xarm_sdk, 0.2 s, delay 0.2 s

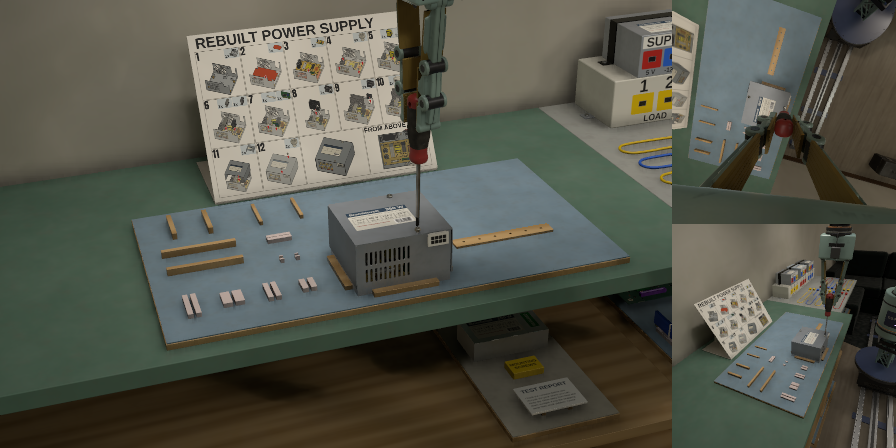R 895 -94 289, 0 -1 -100, -49 87 -1, 30. Base. Camera 913 1264 816, 7 -89 -46, -100 -6 -3
arm.set_servo_cartesian([895.1, -94.2, 289.1, -179.4, -0.1, -150.8])
arm.set_gripper_position(147)
base.move(0.0, 0.0, 0.0)

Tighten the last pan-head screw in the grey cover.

arm.set_servo_cartesian([895.9, -95.8, 291.6, -178.9, -0.4, -115.5])
arm.set_gripper_position(102)
